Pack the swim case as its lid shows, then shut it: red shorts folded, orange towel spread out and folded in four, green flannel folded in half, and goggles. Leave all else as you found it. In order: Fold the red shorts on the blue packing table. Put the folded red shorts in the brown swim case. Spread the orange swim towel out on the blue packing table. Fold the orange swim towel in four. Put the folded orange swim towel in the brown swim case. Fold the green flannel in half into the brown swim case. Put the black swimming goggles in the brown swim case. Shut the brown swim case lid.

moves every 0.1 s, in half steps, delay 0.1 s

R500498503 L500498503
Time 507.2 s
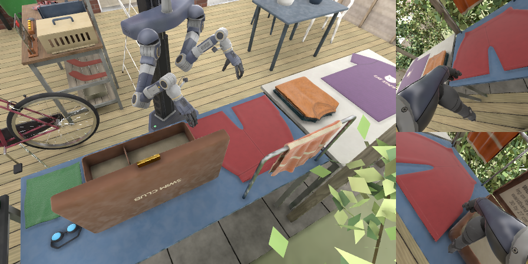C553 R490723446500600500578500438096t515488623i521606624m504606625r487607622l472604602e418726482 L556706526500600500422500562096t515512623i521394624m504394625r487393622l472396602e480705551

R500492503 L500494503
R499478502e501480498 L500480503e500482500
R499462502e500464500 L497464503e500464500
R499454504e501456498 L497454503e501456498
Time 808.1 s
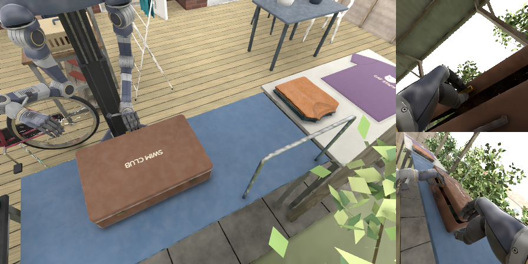C553 R338702403541591490588458477036t515521624i521572625m505572625r488572622l472575610e319697474 L418719417541527413488596524005t515467624i521447625m504447624r487447621l472445609e394695536

hold
L503498500500500500500
hold
hold
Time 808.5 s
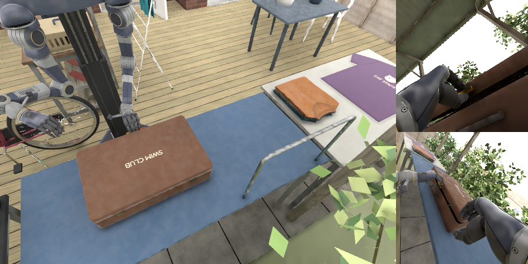C553 R337702403541591490588458477036t515521624i521572625m505572625r488572622l472575610e319697474 L418720417541526413488597523005t515467624i520448625m504447624r487447621l472445609e395696535

L503500500
L506504499500500500500
L506506499
L506508499498500499500
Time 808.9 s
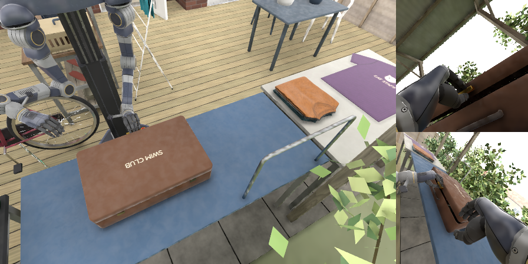C553 R337702403541591490588458477036t515521624i521572625m505572625r488572622l472575610e319697474 L418721417541526412488597523005t515467624i520448625m504447624r487447621l472445609e396696535

L506508499
L506508499498498499500t503475490i500506497m501503499
L504506498
L506506499
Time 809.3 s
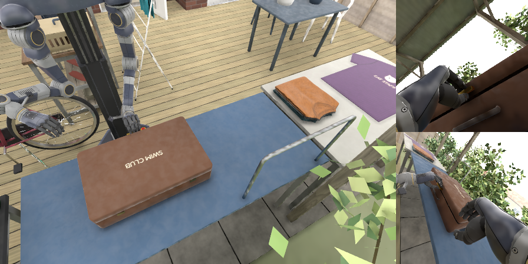C553 R337702403541591490588458477036t515521624i521572625m505572625r488572622l472575610e319697474 L418723417542524412490597521005t515467624i521447625m504447624r487448621l472445609e401697533

L503504500499500502500
L503504500
L504504501500500500500
L506504499
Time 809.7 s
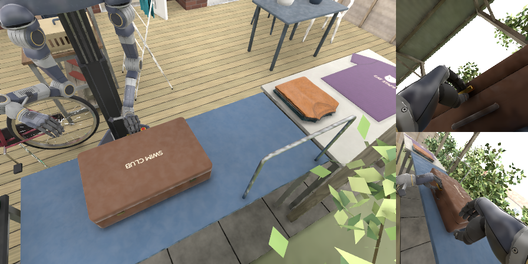C553 R337702403541591490588458477036t515521624i521572625m505572625r488572622l472575610e319697474 L418724417542523412489597521005t515467624i521447625m505447624r487447621l472445609e405697532

L506504499500500500500
L506504499t502474490i499508498
L504506498499500502500
L504508498
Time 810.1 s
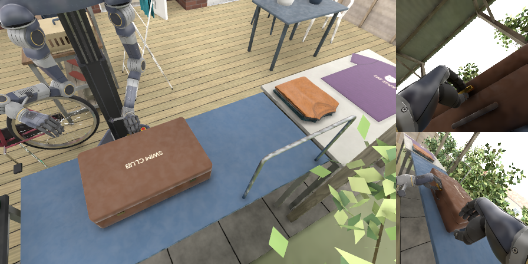C553 R337702403541591489588458477036t515521624i521572625m505572625r488572622l472575610e319697474 L418724417542522412490598520005t515466624i520446625m505446625r487446621l472445609e412697529

hold
L503500500502500501500
L504498498
L504500498
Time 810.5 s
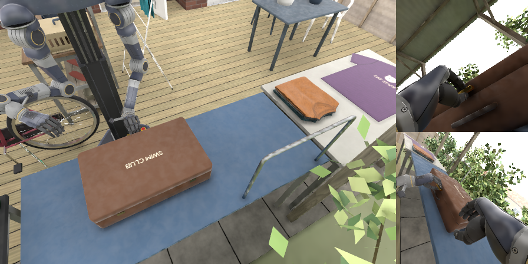C553 R337702403541591490588458477036t515521624i521572625m505572625r488572622l472575610e319697474 L418724417542521412491598519005t515466624i520446626m505445625r487446621l472445609e412697529

hold
hold
hold
L502500501500500500500
hold
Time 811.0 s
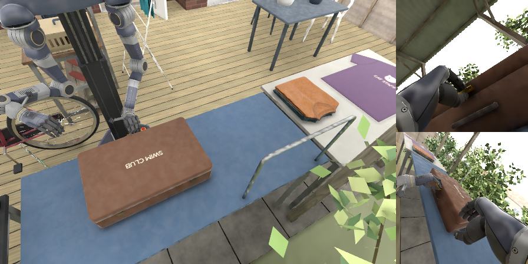C553 R337702403541591490588458477036t515521624i521572625m505572625r488572622l472575610e319697474 L418724417542521412491598519005t515466624i520446626m505446625r487446621l472445609e412697529

hold
hold
L500498503500500500500
hold
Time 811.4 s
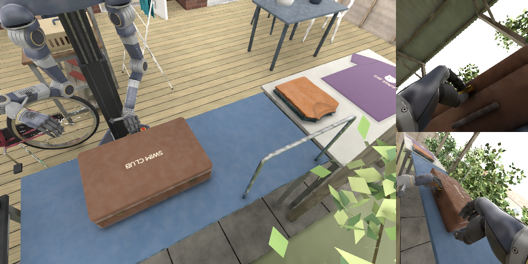C553 R337702403541591490588458477036t515521624i521572625m505572625r488572622l472575610e319697474 L418724417542520411492598518005t515466624i520446626m505446625r487446621l472445609e412697529

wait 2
Lt501481493i500507497m500503499r501503499
Lt500494498i500502499m500501499r500501500
Lt500501500i500499500m500499500r500499500l500499500
Lt500502500i500498500m500498500r500498500l500498500
Lt500502499i500496500m500496500r500496500l500496500
